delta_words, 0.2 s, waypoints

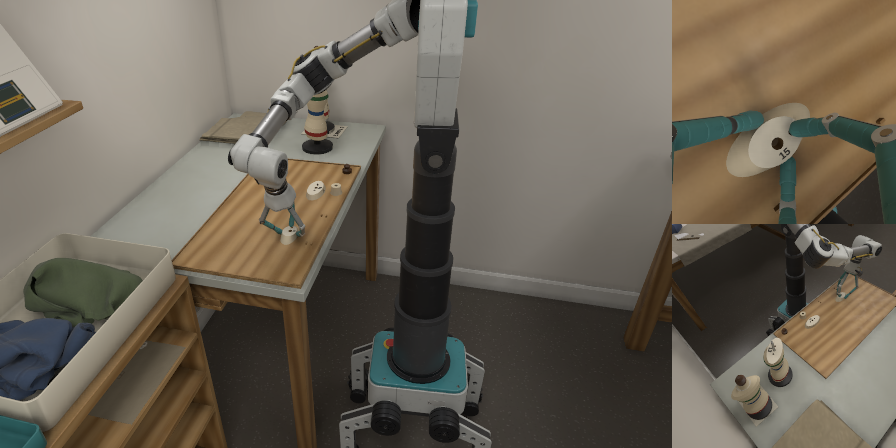R -154 825 1250, 7 91 42, 96 -18 22, 33, tips 0 -27 199, 11 6 196, -23 18 199. Base. Camera 1652, -1 55 84, 100 3 0

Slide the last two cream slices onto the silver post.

R up 8 close 15t500510498i500500500m510484496 B500500500
